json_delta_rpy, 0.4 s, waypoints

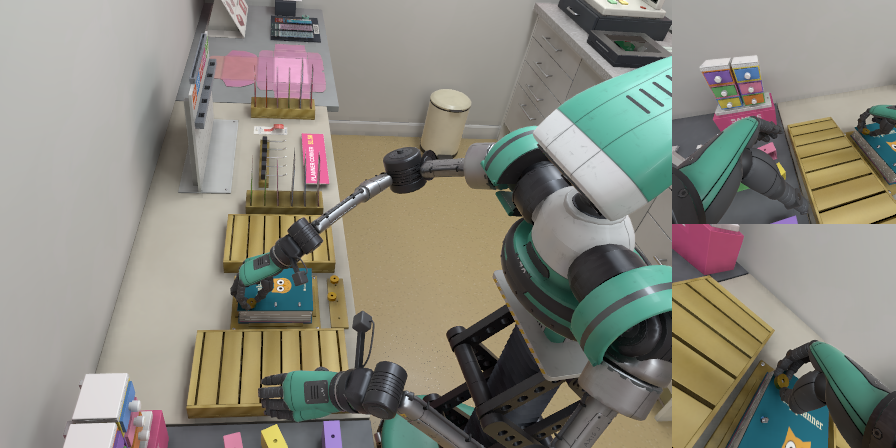R 613 -195 33, 5 0 -100, 100 -2 5, 10, tips 6 39 122, 26 61 125, 6 66 124, -10 41 56, -22 42 51. L 547 114 171, 1 -56 -83, -100 0 -1, 96, tips 15 12 123, 21 -106 124, 4 -106 125, -13 -107 122, -28 -104 102. Base. Camera 640 631 1001, -18 -73 -65, -98 16 9

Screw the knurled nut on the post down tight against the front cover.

{"right": {"position": {"x": 1.0, "y": -0.8, "z": -0.4}, "rotation": {"roll": -0.6, "pitch": 0.4, "yaw": 1.6}, "grip": 0.00, "thumb": {"thumb_x": 1.2, "thumb_y": 2.2, "thumb_z": -0.1}, "index": {"index_x": 0.1, "index_y": -0.9, "index_z": 0.0}, "middle": {"middle_x": -0.3, "middle_y": -1.2, "middle_z": 0.0}, "ring": {"ring_x": -0.1, "ring_y": 0.3, "ring_z": -0.4}, "little": {"little_x": 0.5, "little_y": -0.4, "little_z": 0.4}}, "left": {"position": {"x": 0.1, "y": -0.3, "z": -0.1}}, "base": {"forward": 0.0, "left": -0.2, "turn_left": 0.0}}
